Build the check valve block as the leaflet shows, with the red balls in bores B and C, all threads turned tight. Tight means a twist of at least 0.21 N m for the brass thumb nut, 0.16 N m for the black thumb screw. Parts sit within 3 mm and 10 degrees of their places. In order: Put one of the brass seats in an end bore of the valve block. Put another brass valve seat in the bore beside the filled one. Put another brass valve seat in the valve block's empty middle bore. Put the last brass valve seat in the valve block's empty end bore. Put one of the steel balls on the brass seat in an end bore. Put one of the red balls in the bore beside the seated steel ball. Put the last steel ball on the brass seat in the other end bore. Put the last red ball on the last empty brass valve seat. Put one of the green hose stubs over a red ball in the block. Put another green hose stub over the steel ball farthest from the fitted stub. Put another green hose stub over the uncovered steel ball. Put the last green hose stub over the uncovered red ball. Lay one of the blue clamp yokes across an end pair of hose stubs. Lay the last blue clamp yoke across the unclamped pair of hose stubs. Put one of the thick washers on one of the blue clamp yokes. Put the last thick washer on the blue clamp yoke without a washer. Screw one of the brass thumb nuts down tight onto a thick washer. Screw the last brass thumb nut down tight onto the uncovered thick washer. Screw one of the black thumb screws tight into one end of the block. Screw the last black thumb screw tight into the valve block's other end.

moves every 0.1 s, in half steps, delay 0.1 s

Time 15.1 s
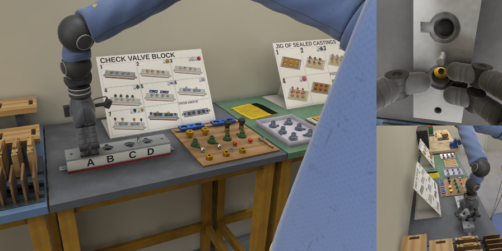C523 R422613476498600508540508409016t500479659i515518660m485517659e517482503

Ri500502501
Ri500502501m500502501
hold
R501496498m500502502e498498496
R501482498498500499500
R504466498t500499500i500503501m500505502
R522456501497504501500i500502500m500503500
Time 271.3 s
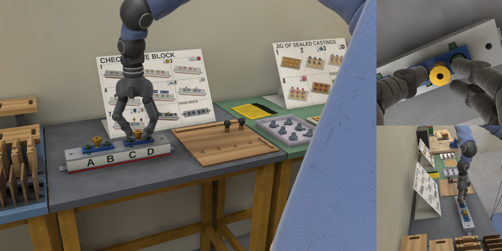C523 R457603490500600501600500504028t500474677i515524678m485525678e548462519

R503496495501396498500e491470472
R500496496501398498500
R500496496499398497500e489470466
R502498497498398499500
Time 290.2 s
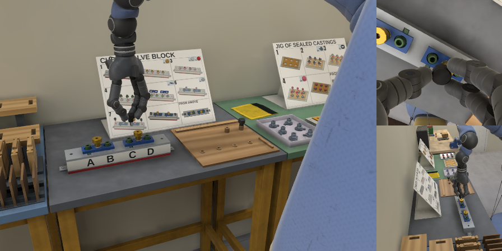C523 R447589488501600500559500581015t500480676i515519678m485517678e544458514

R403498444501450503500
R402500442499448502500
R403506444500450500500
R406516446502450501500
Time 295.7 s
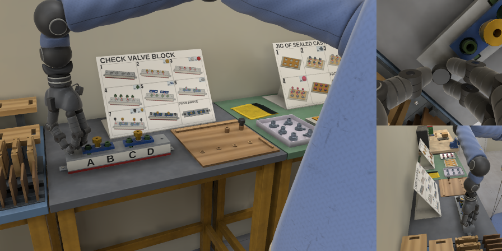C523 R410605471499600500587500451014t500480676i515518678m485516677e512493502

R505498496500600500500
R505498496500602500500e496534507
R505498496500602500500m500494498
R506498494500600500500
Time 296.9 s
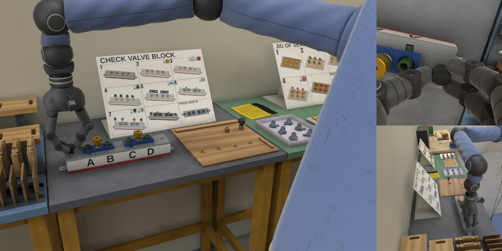C523 R411606472500600500411500455014t500480676i515518678m485516678e512506507

R503498490498596499500t500510497i500494498m500495498e496504495
R502500489498596499500t500503499i500498499m500498499e496506495
R501500491500594500500t500499500i500500499m500500499e497510498
R501500491500568500500t500497500i500501500m500501500e497508498
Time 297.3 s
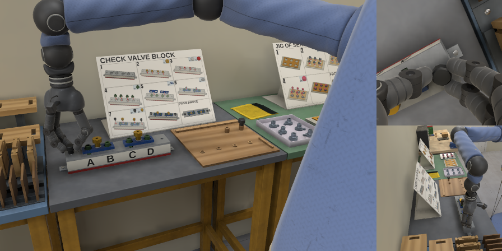C523 R411606471500600500403500524015t500480676i515519678m485518678e512506506

R500500493500530500500t500496500i500503500m500502500
R500498496m500501500
Rt500499500
R502498497500498500500
R502498497500470500500e498480492
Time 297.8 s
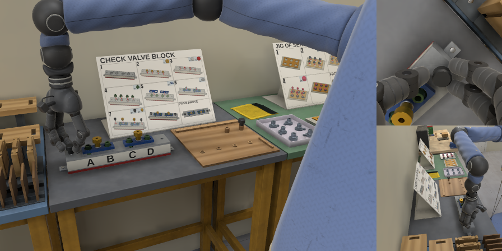C523 R411606470500600500411500545022t500476676i515521678m485521678e512507506

R501498498500428500500
R499496497500404500500m500499499
R501496498500398500500e497474489
R500496500500398500500
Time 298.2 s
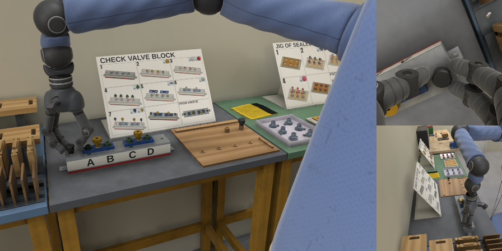C523 R411606470500600500400500494022t500477676i515522678m485521678e512500504

R500496500500398500500m500499500e497468485
R500498500500396500500
R498498499500396500500
R498496499500398500500e492466477
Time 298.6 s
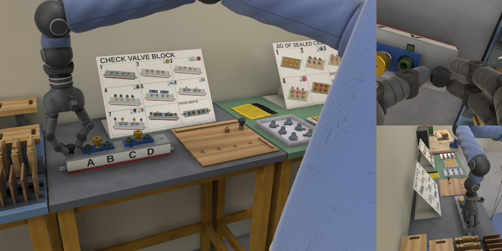C523 R411606471500600500432500427022t500477676i515522678m485521678e512492502

R498498499500398500500
R498496496502396501500
R498498496500396500500
R497496498500394500500e494464471
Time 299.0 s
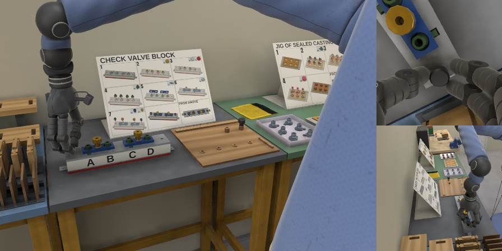C523 R411606471500600500501500400022t500476676i515522678m485520678e511484497

R498496496500394500500
R499496495502394501500
R500496496500392500500i500501500m500501500e495462465
R500498496500388500500
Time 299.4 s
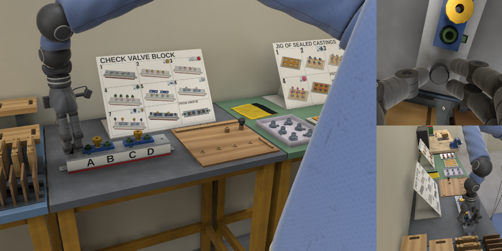C523 R410606471500600500564500423022t500476676i515522678m485520678e511477492

R499496497500388500500
R499496497500388500500
R500496496500388500500m500502500e494462455
R500496496500388500500t500499500
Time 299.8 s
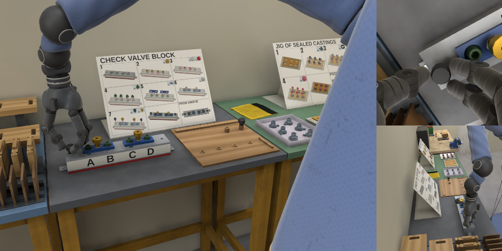C523 R410606471501600500600499495023t500477676i515522678m485521678e510468484

R502496497500386500500
R502498497499388502500
R502498497499390502500
R504498498500390500500
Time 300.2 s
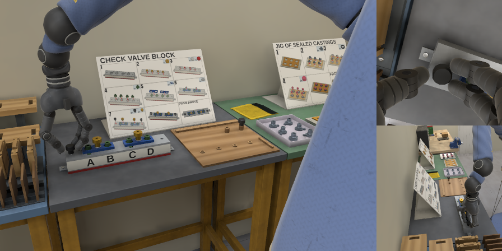C523 R410606470500600500563500577024t500476676i515523678m485523678e509458471

R502496497500394500500
R502494497500398500500i500501500e494494478
R504498498500400500500t500504500i500496500m500496500e497506501
R503498502500402500500m500500501e498508508
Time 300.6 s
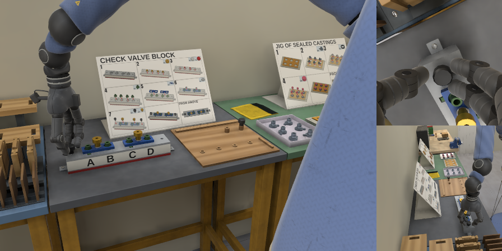C523 R410605470500600500500500600025t500476676i515523678m485523678e508455464

R503498499500406500500t500504500m500501500e497508505
R502496497500434500500t500504500i500495500m500502500
Rt500499500
R501496498t500501500i500499500m500499500
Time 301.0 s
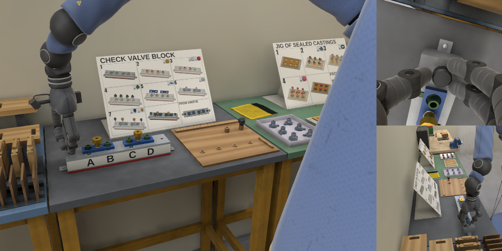C523 R411605470500600500439500579018t500480677i515518678m485523678e509455464

R501498498500500500500t500504498i500497498m500495499
Rt500505498
Rt500505498
Rt500506498i500496499m500495499
Rt500507498i500495499
hold
Rm500494498
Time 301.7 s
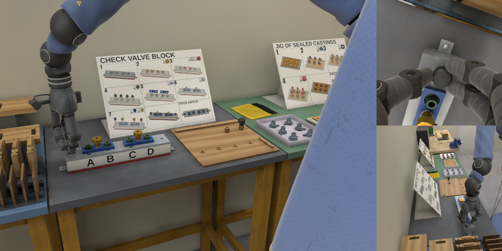C523 R411606470500600500439500579015t500481676i515517678m485521678e508455464

Rt500507498i500495498
Rm500493498
R501496498500504500500
R501498498500538500500
R501498498500582500500
R500498500500606500500t500507497i500494498
R498498499500612500500t500508497i500493498m500492498e502546561
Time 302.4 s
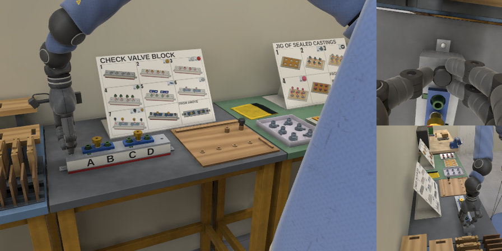C523 R411606470500600500474500596015t500482676i515517678m485521678e509458471

R501498498500612500500t500510496m500492497e502554565
R501498498500610500500i500492497m500491497
R502498497500610500500
R502498497500612500500
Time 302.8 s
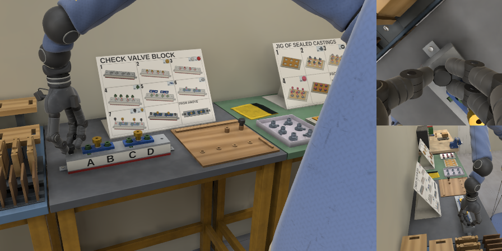C523 R410606470500600499543501590014t500482676i515517678m485520678e510465481

R502498497500612500500
R505498496501614498500
R503498495500610500500
R504498493500610500500
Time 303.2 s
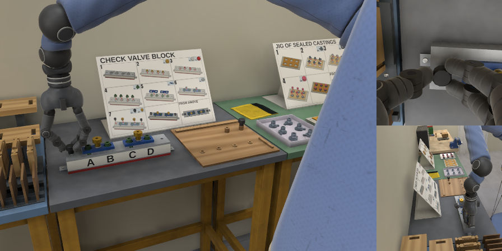C523 R410605471500600500596500529014t500481676i515516677m485519677e511475491

R504498493500608500500e494548522
R502498492498608499500i500494498m500494498e493544517
R502498492498606499500e493546517
R502498492500604500500
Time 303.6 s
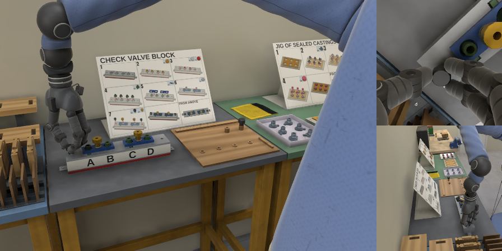C523 R410606472499600500587500451014t500481676i515515677m485519677e512484498

R502498492500602500500
R502498492500602500500
R501498491498602499500
R501498491498602499500e491536504
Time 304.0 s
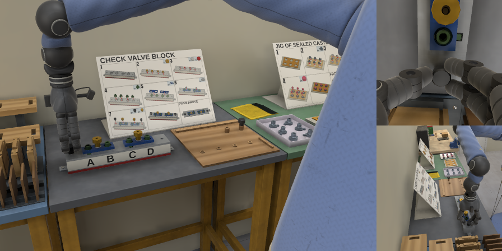C523 R411606472499600500529500404014t500481676i515515677m485519677e512493502

R501498491500602500500
R501498491500602500500t500512495i500495498
R501498491500602500500
R500498493500600500500
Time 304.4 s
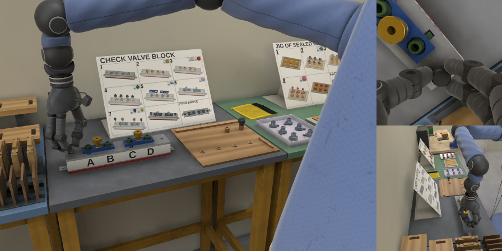C523 R411606472500600500456500410014t500481676i515515677m485519678e512500505

R500498493500600500500e493530500
R500498493500598500500
R498498492500598500500e493516496
R500498493500598500500t500508497i500496499m500495498e497510498
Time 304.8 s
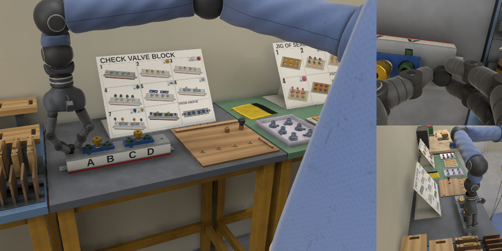C523 R411606471500600500407500463014t500481676i515516677m485520678e512506506

R500498493500598500500t500502500i500499500m500499500e496502495
R499498495500596500500t500499500i500501500m500501500e496504495
R500498496502566501500t500498500i500502500m500502500
R500498496500528500500t500497500i500504500m500503500
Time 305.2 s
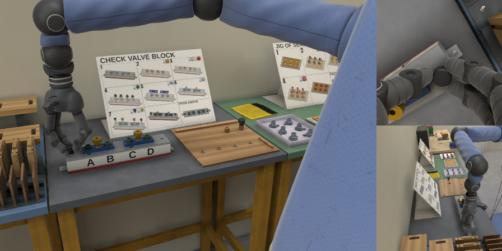C523 R411606470500600500406500533016t500480676i515517678m485521678e512506506

R501498498500506500500t500497500
hold
R499498497500496500500
R499498497500466500500m500499500e495474488
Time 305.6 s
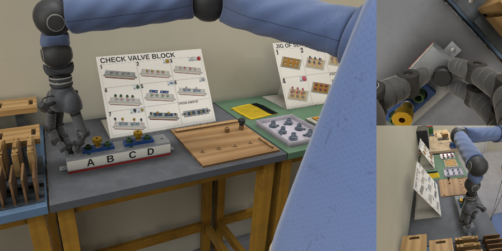C523 R411606470500600500411500545022t500477676i515520678m485524678e512507506

R501498498500426500500i500502500
R501496498502402501500t500499500
R501498498500398500500i500502500e499476490
R500496500500398500500t500499500
